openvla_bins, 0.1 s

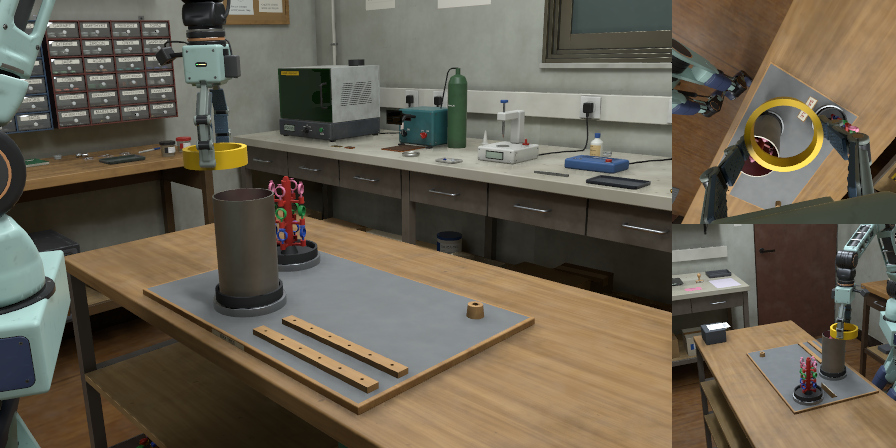R -208 -122 1142, 3 96 27, 6 -27 96, 108. Base. Camera 429, -3 -97 -26

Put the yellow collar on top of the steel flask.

135 132 117 128 128 128 193 128 128 128
